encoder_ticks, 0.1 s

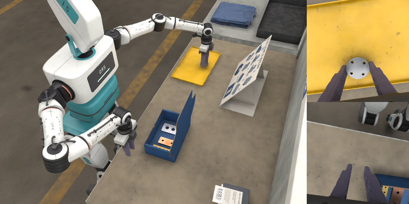R joints 99 48 -106 128 89 -79 76, 347 -176 102, 0 0 -100, -4 100 0, 30. L joints 78 67 -95 44 98 -76 -26, 443 657 30, 0 0 -100, 3 100 0, 55. Torso joints 366. Base. Camera 822 -729 1187, -34 59 -73, 90 43 -7
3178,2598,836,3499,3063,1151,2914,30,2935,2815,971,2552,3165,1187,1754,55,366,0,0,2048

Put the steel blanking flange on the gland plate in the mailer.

3180,2598,838,3500,3065,1150,2914,30,3023,2835,914,2583,3167,1151,1768,45,364,0,0,2048
